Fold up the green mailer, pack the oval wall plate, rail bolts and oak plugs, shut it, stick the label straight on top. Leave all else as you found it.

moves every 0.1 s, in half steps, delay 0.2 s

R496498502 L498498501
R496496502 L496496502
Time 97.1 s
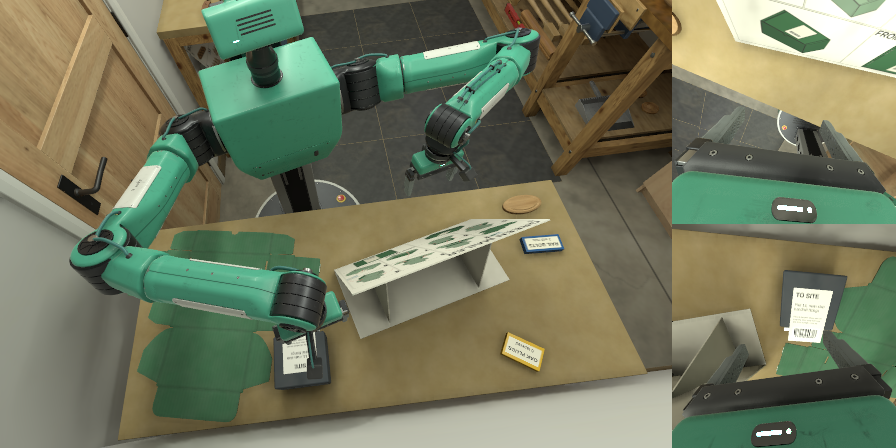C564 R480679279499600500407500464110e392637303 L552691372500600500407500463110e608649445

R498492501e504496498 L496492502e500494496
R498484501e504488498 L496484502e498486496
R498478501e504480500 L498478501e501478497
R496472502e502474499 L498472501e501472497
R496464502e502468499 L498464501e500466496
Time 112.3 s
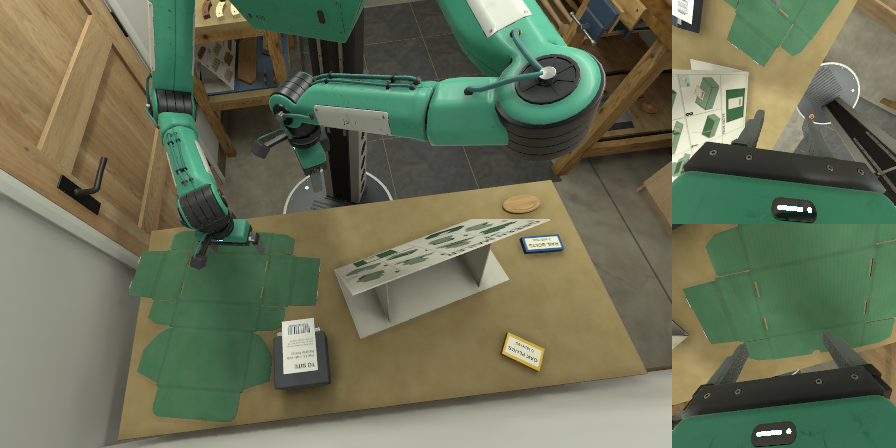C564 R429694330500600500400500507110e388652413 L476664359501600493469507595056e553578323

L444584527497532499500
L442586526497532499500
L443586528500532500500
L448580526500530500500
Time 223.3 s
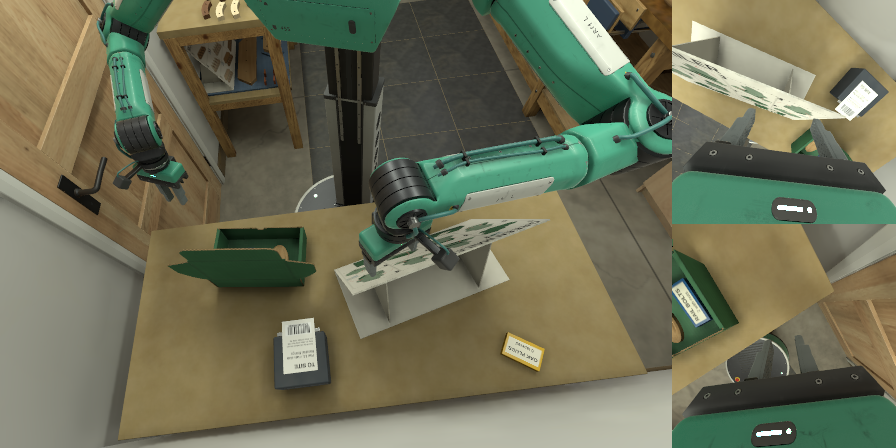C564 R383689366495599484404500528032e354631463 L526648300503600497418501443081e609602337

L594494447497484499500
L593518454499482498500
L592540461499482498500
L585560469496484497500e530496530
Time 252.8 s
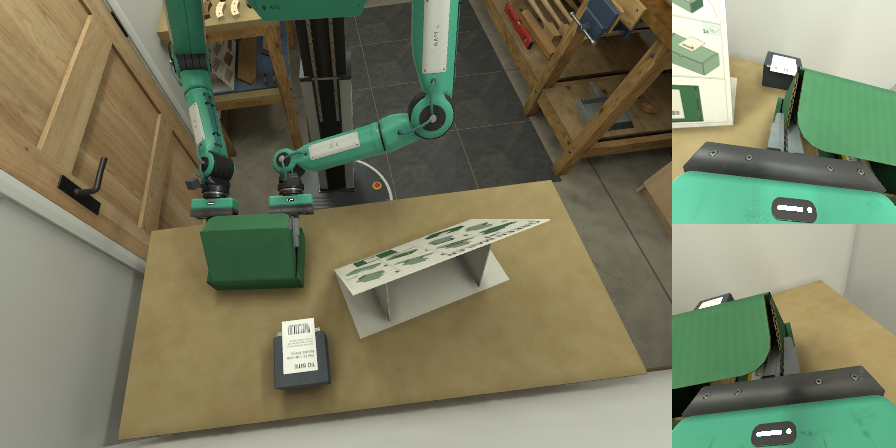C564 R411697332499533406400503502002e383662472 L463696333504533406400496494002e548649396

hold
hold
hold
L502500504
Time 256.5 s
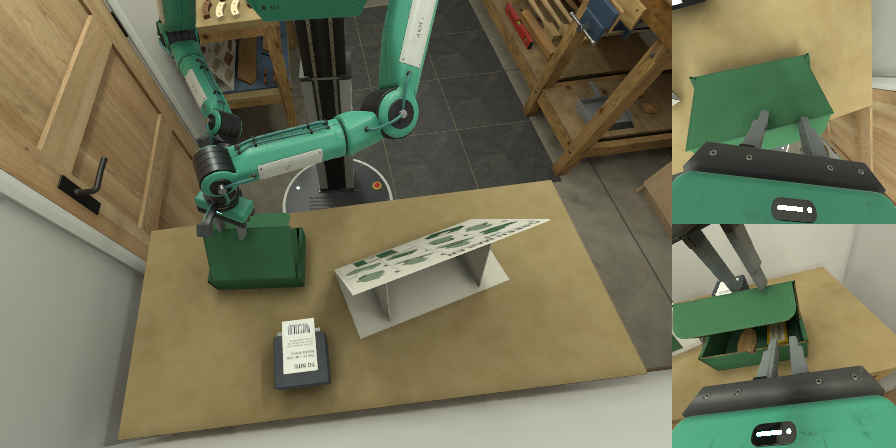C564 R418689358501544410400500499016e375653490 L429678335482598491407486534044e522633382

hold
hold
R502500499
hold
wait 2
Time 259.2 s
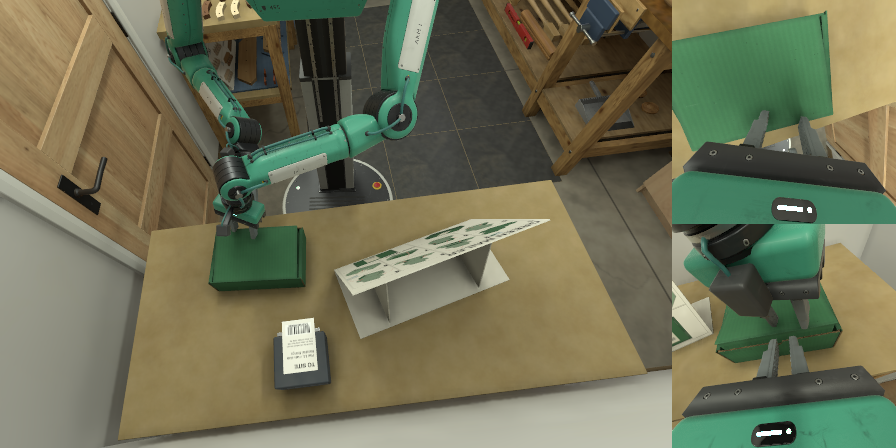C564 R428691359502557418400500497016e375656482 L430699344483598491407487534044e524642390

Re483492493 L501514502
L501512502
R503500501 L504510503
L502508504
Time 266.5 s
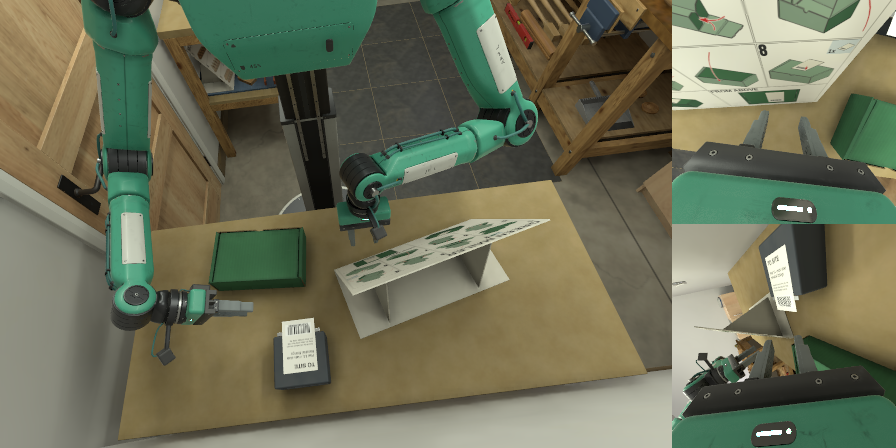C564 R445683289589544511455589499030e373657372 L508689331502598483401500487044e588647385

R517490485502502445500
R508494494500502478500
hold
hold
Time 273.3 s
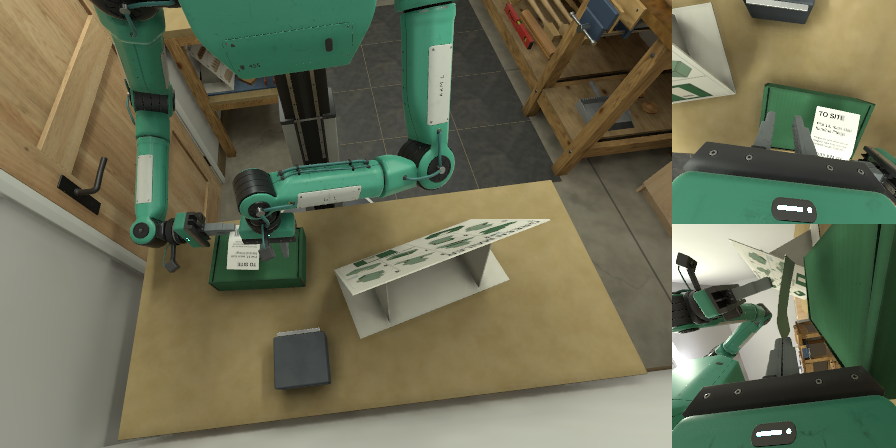C564 R427687342600500504500600500000e369656428 L456684322500599487400500496026e541652361

R499532498 L432524493507500501500
R501526502 L433526495506500499500
R502520504 L434526497506500499500
R504512503 L448536499505500502500
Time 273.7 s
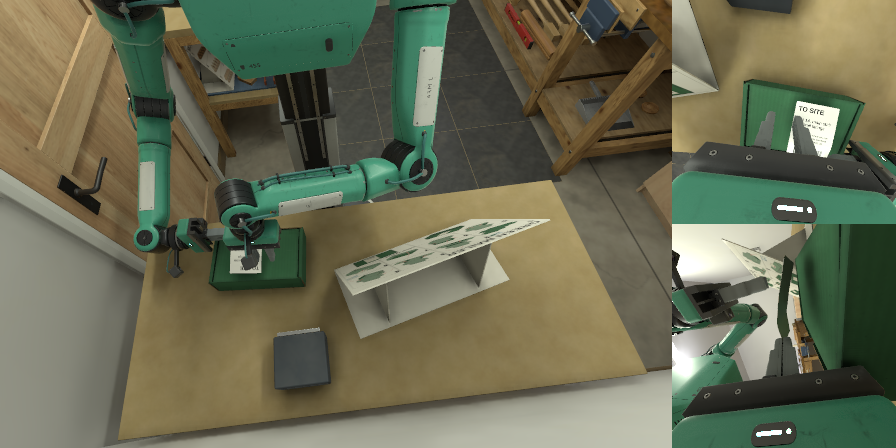C564 R427693341600500506500600500000e370658424 L444688321500600491400500496026e527651360

L469552500
R503500501 L487556502501500502500e487502504
L498542501
L501528502
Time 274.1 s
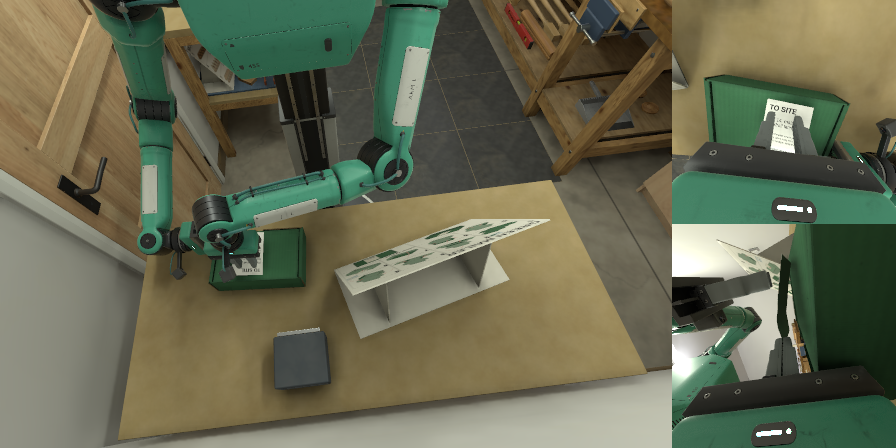C564 R427696341600500506500600500000e370658424 L434699320501600495400500496026e519650361

L502522504
R503498505500498500512 L502516504
hold
R501498502 L503514501
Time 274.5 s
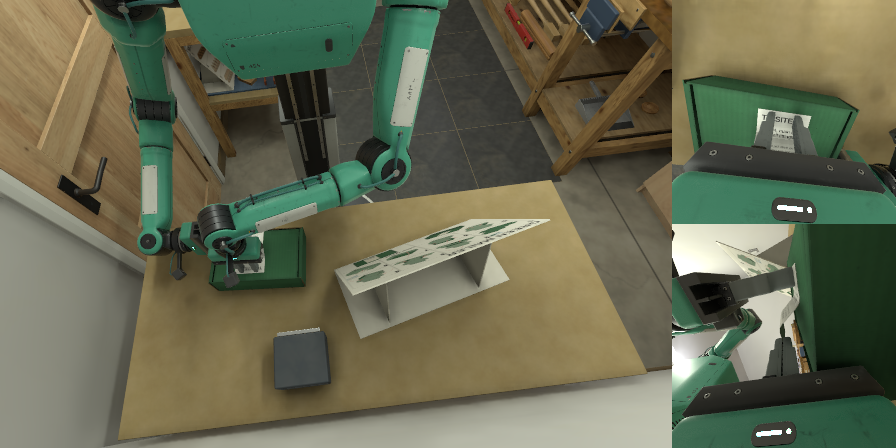C564 R427696341600500506500600500002e370658423 L434702320500600495400500497026e519650362

hold
hold
hold
hold
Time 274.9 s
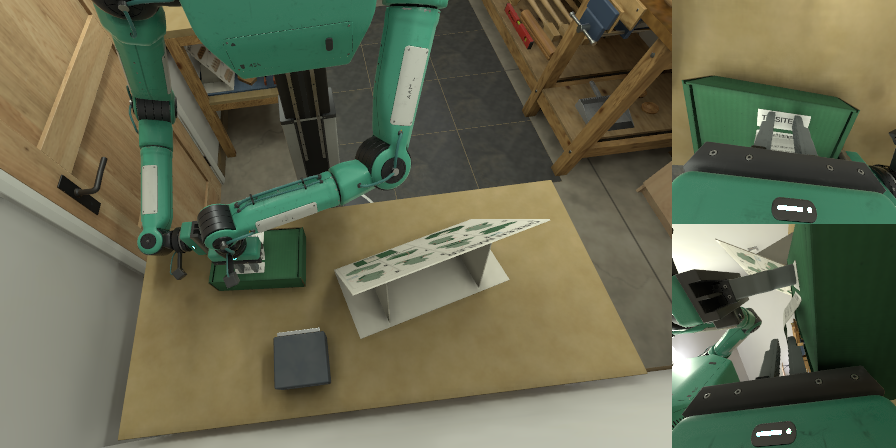C564 R427696342600500506500600500012e370658423 L434702320500600495400500497026e519650362

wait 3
R496496500
R487494500
R472494498
R461494497
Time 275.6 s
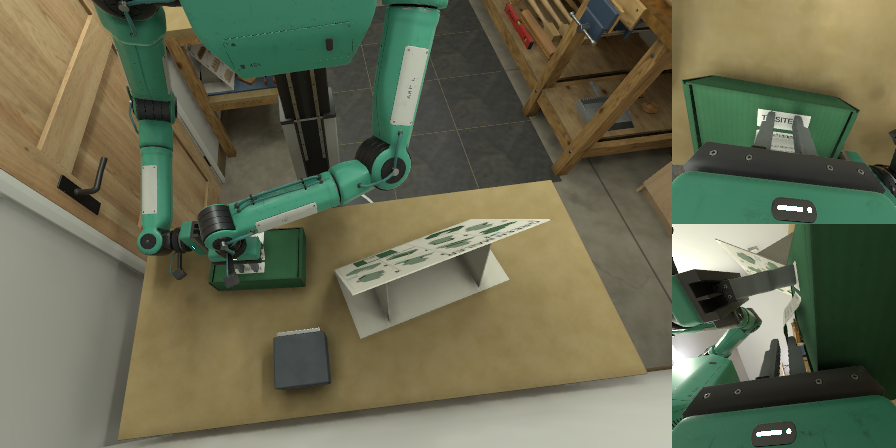C564 R426695341600500506500600500012e369658423 L434702320500600495400500497026e519650362

R449496496
R443494497500500500540 L504510503
R441484498500500500540 L502498504
R445474498498500501540 L503484510
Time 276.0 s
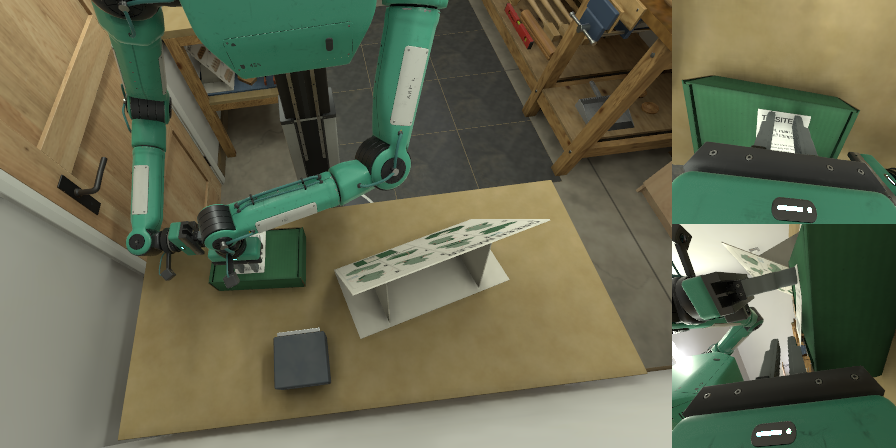C564 R417695341600500506500600501012e365656422 L434702320500600495400500497026e519650362

R448466499498500501527 L501476538
R451464500 L500482564
R449466501 L500502554
R451470500 L502518526
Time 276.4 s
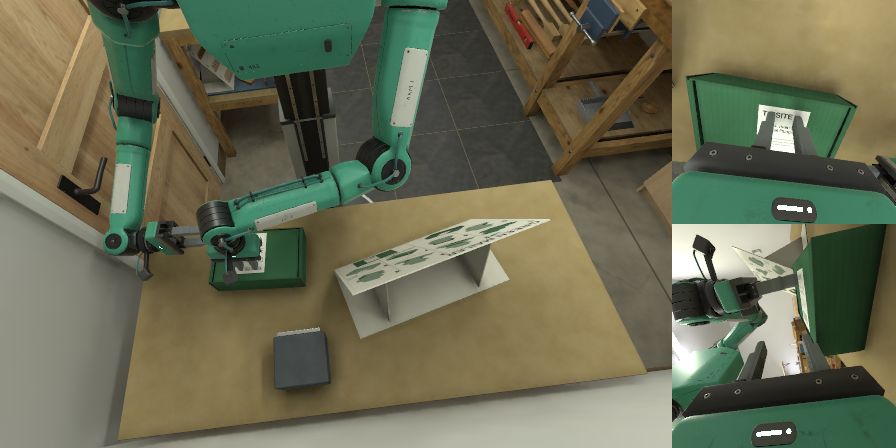C564 R404688340600501506499600500060e359653422 L434699327500600495400500497026e520653365

R470480497 L503524505
R490492498 L503520501
L503510501
L503508501
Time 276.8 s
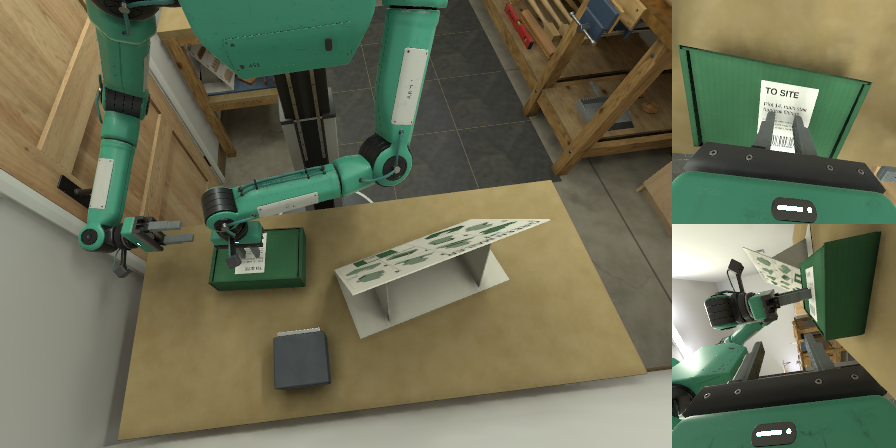C564 R397684339600501506499600500060e355650422 L434703330500600495400500497026e521654367

L502496504
L501482511
L498476537e504502505
L500482563
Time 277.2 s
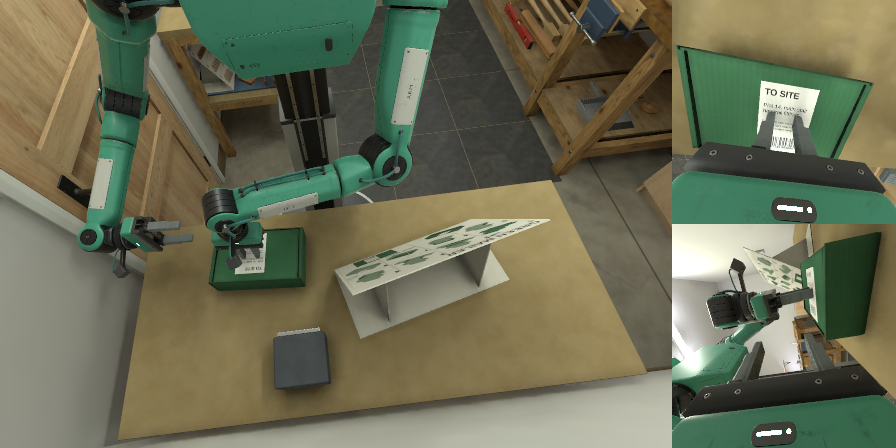C564 R397685339600500506500600500060e355650422 L434702330500600495400500496026e521654367

R503498505500500500500 L501502553
L502518526
L500524504
L500522500
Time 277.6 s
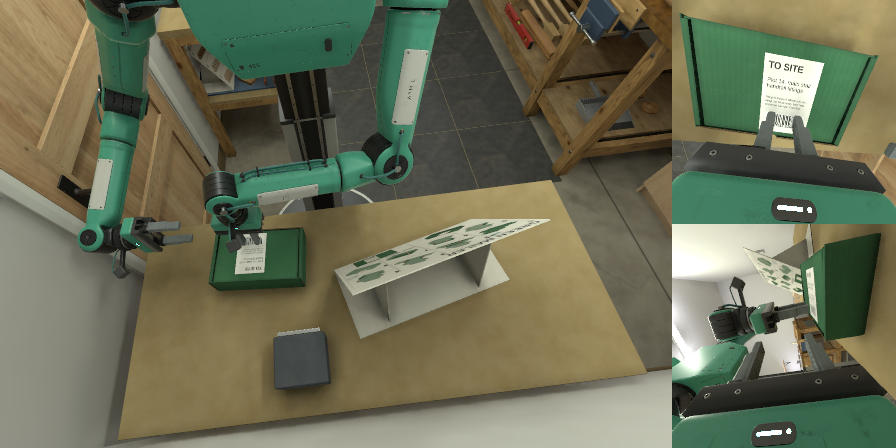C564 R397684340600500506500600500060e355650422 L433701339500600495400500496026e522656370

L503512501
hold
L503510501
hold
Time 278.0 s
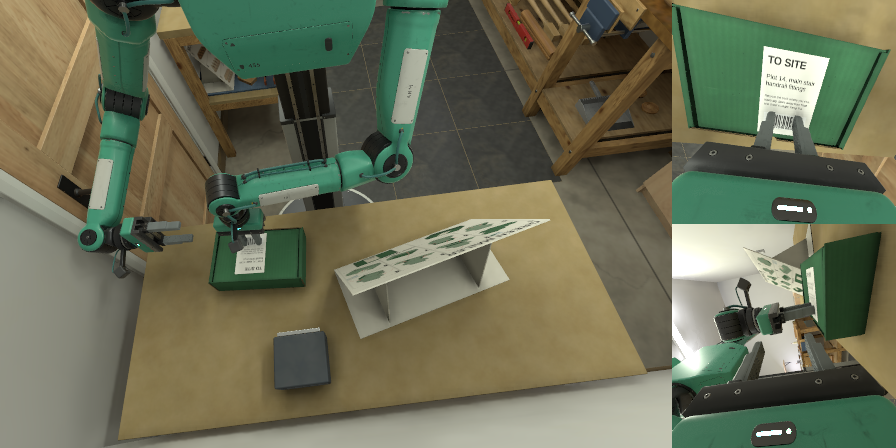C564 R397684339600500506500600500060e355650422 L433703339500600495400500497026e522656371

hold
L504470503
L506430504
L519406511496500500500
L538412524495500498534e525496488
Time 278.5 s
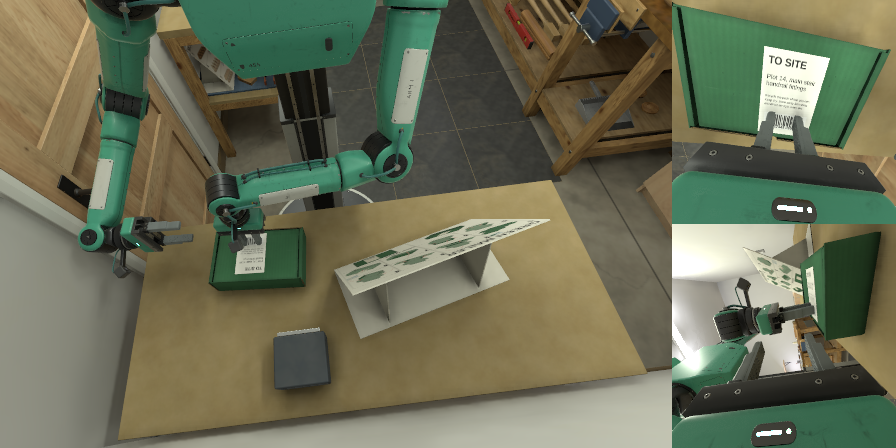C564 R397685339600500506500600500060e355650422 L433697339500600495400500496026e522656370

L554424533493500499500e539500494
L564432540493500499500e547504501
L569438542493500499500e549504505
L566444539492500497500e554488478
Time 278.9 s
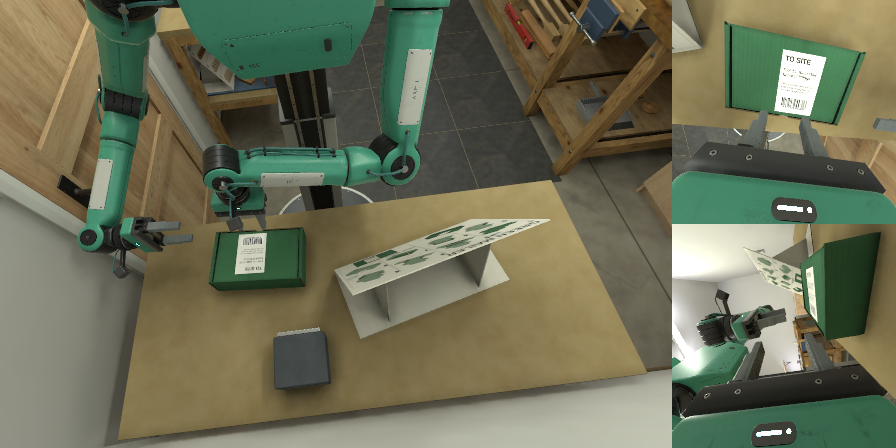C564 R397684339600500506500600500060e355650422 L442682344500600491400500496060e530656369

L542464526495500498500e540480467
L519486511
hold
hold
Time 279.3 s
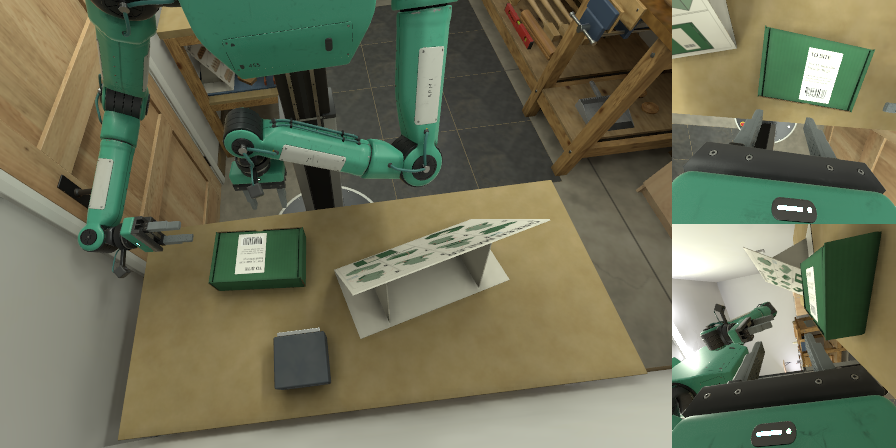C564 R397684339600500506500600500060e355650422 L452673350500599486400500496060e538654365

hold
hold
hold
hold
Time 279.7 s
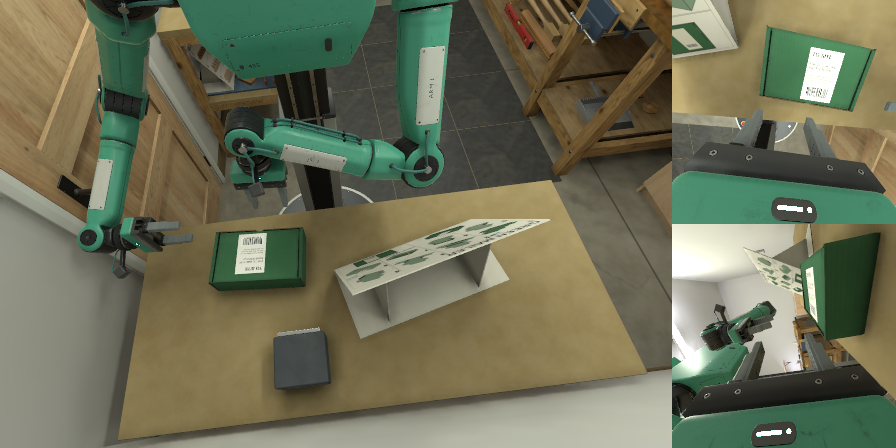C564 R397684339600500506500600500060e355650422 L452673350501599486400500496060e538654365

hold
hold
hold
hold
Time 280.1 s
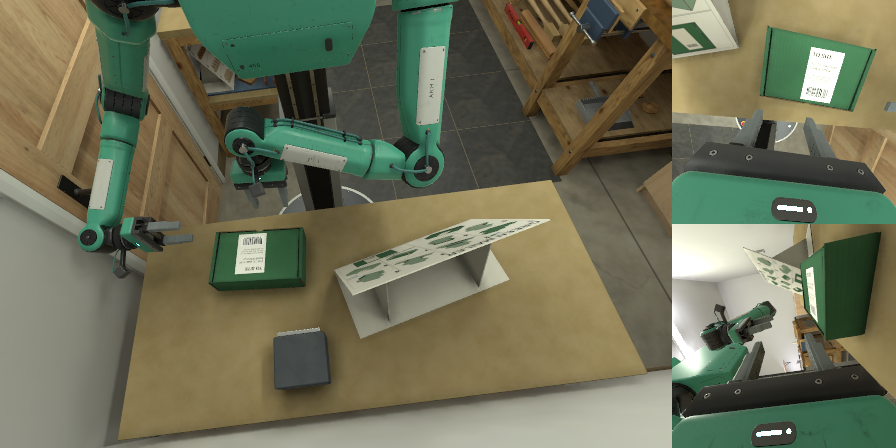C564 R397684339600500506500600500060e355650422 L452673350501599487400500496060e538654365

hold
hold
hold
hold
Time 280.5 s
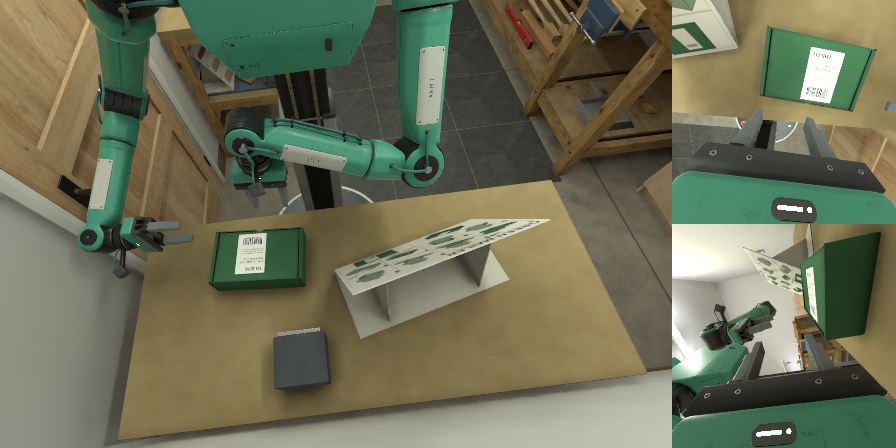C564 R397684339600500506500600500060e355650422 L452673350501599487400500496060e538654365

done
